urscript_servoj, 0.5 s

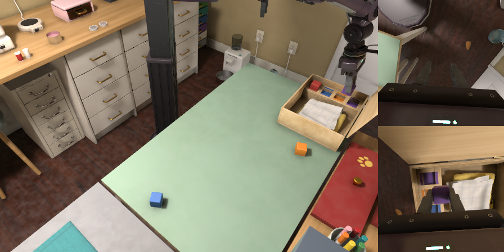R joints 85 24 -113 60 -62 -8 -16, 636 -231 135, 22 -16 -96, -58 -82 0, 33. L joints 73 74 -91 125 -75 -15 120, 361 281 187, 6 -2 -100, 33 95 0, 41. Torso joints 857. Base. Camera 112 -1083 759, -7 69 -72, 100 9 -1
servoj([1.4804, 0.4168, -1.9668, 1.0512, -1.0770, -0.1328, -0.2755]) # right
rq_move(179) # right
servoj([1.2803, 1.2945, -1.5845, 2.1836, -1.3094, -0.2692, 2.0893]) # left
rq_move(160) # left
set_torso([0.857])
set_base([0.000, 0.000, 0.0000])

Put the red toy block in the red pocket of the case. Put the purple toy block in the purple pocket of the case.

servoj([1.4242, 0.2740, -1.9826, 0.7823, -1.0423, -0.0564, -0.3560]) # right
rq_move(254) # right
servoj([1.2801, 1.2954, -1.5845, 2.1843, -1.3089, -0.2692, 2.0891]) # left
set_base([0.000, 0.000, 0.0006])
